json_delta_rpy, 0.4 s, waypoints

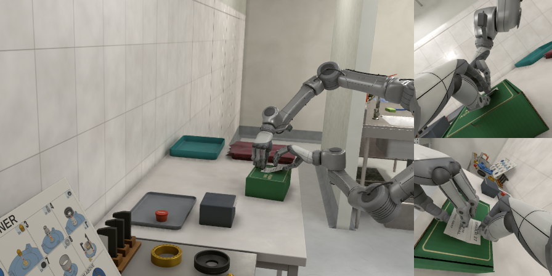R 689 -224 93, 0 11 -99, 47 88 10, 0, tips 18 48 133, 18 58 136, 6 50 133, -11 56 132. L 621 -211 107, 68 -23 -69, -66 21 -72, 19, tips 15 -31 134, 25 -67 135, 7 -67 135, -11 -62 131. Base. Camera 848 1550 626, 5 -97 -23, -100 -6 4

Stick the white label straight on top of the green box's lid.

{"right": {"position": {"x": 0.3, "y": -1.7, "z": -4.8}, "rotation": {"roll": -0.4, "pitch": 0.0, "yaw": -0.1}, "thumb": {"thumb_x": 2.1, "thumb_y": 22.6, "thumb_z": -10.6}, "index": {"index_x": 3.0, "index_y": -19.1, "index_z": -8.0}, "middle": {"middle_x": 0.6, "middle_y": -3.1, "middle_z": -1.9}, "ring": {"ring_x": 0.0, "ring_y": 0.5, "ring_z": 0.0}}, "left": {"position": {"x": -3.4, "y": 0.9, "z": 1.2}, "rotation": {"roll": 0.0, "pitch": 0.1, "yaw": 0.0}, "grip": 0.27, "thumb": {"thumb_x": -1.4, "thumb_y": 7.4, "thumb_z": 0.0}, "index": {"index_x": 0.0, "index_y": -2.3, "index_z": 0.0}, "middle": {"middle_x": 0.0, "middle_y": -1.4, "middle_z": 0.1}, "ring": {"ring_x": 0.0, "ring_y": -7.0, "ring_z": 1.0}}, "base": {"forward": 0.0, "left": -0.1, "turn_left": 0.0}}
